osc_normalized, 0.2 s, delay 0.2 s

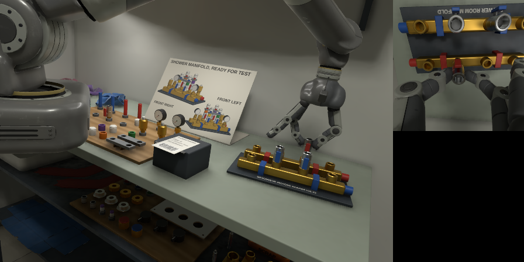R 753 9 112, -3 1 -100, -68 74 3, 18, tips 0 -22 175, 30 104 173, 0 20 177, -30 104 173. Camera 172 -561 330, 36 88 -30, 93 -34 12

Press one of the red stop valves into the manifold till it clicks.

[-0.001, -0.001, -0.034, 0.000, 0.000, 0.000, 0.96, 0.000, 0.000, 0.000, 0.000, 0.000, 0.000, 0.000, 0.000, 0.000, 0.000, 0.000, 0.000]
